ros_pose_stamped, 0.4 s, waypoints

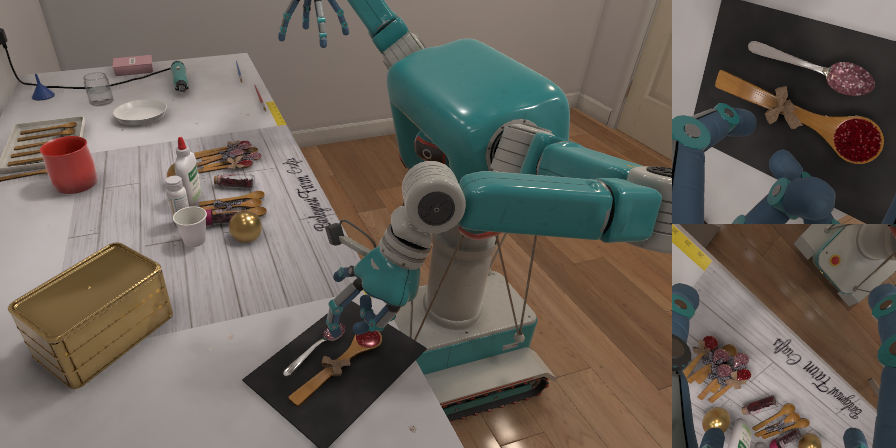R 352 -180 269, 0 0 -100, 0 100 0, 126, tips 0 -73 123, 72 0 123, 0 72 123, -72 0 123. L 484 505 74, 41 1 -91, 3 -100 0, 66, tips 0 97 106, 32 0 123, 0 17 79, 3 0 115. Camera 656 960 599, -24 -78 -58, -95 30 0
right_pose: {position: {x: 0.3519, y: -0.1803, z: 0.2695}, orientation: {x: 0.000, y: 1.000, z: 0.001, w: 0.000}}
right_gripper: {position: 0.1261}
right_thumb: {thumb_x: 0.0000, thumb_y: -0.0726, thumb_z: 0.1232}
right_index: {index_x: 0.0724, index_y: 0.0000, index_z: 0.1233}
right_middle: {middle_x: 0.0000, middle_y: 0.0724, middle_z: 0.1233}
right_ring: {ring_x: -0.0724, ring_y: 0.0000, ring_z: 0.1233}
left_pose: {position: {x: 0.4841, y: 0.5051, z: 0.0737}, orientation: {x: -0.978, y: -0.016, z: -0.210, w: 0.004}}
left_gripper: {position: 0.0663}
left_thumb: {thumb_x: 0.0000, thumb_y: 0.0970, thumb_z: 0.1060}
left_index: {index_x: 0.0323, index_y: 0.0000, index_z: 0.1234}
left_middle: {middle_x: 0.0000, middle_y: 0.0173, middle_z: 0.0792}
left_ring: {ring_x: 0.0028, ring_y: 0.0000, ring_z: 0.1149}

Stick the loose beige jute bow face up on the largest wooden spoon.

right_pose: {position: {x: 0.3520, y: -0.1803, z: 0.2694}, orientation: {x: 0.000, y: 1.000, z: 0.000, w: 0.000}}
left_pose: {position: {x: 0.4439, y: 0.4815, z: 0.1318}, orientation: {x: -0.978, y: -0.008, z: -0.209, w: 0.002}}
left_gripper: {position: 0.0664}
left_thumb: {thumb_x: 0.0000, thumb_y: 0.0980, thumb_z: 0.1051}
left_index: {index_x: 0.0332, index_y: 0.0000, index_z: 0.1230}
left_middle: {middle_x: 0.0000, middle_y: 0.0172, middle_z: 0.0792}
left_ring: {ring_x: 0.0020, ring_y: 0.0000, ring_z: 0.1147}
